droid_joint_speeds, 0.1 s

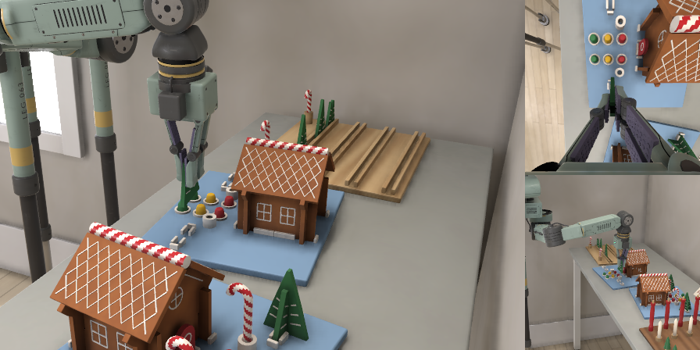R joints 92 100 -79 99 -73 98 -86, 602 -310 123, 0 9 -100, 100 10 0, 7. Torso joints 618. Base. Camera 1005 -1017 474, -34 85 -40, 92 39 3

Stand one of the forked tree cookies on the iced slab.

[0.04, -0.14, -0.16, -0.04, -0.17, -0.11, -0.13, 0.94, 0.001, 0.000, 0.000, 0.00]
